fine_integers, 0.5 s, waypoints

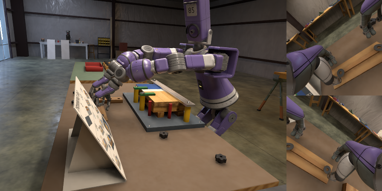R 734 -50 71, 1 1 -100, 100 2 1, 44, tips 15 17 124, 23 76 125, 6 76 125, -10 40 66. L 729 112 60, 2 -1 -100, -100 1 -2, 44, tips 15 -17 125, 24 -76 126, 7 -76 125, -10 -40 66. Base. Camera 822 1147 450, -29 -91 -28, -96 29 6
73375,-4952,7118,21985,22387,200,4366,1457,1735,12417,2343,7619,12542,637,7582,12508,-984,4016,6560,72948,11192,6026,-22097,22235,-262,4362,1494,-1737,12497,2355,-7571,12567,659,-7628,12546,-992,-4001,6569,0,0,0

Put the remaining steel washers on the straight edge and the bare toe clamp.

73612,-5156,6113,22189,22017,153,4370,1462,1706,12418,2341,7629,12542,635,7586,12504,-983,4025,6530,72918,11160,6039,-22099,22239,-263,4338,1503,-1712,12497,2352,-7580,12566,655,-7681,12543,-991,-4000,6578,-5,4,0
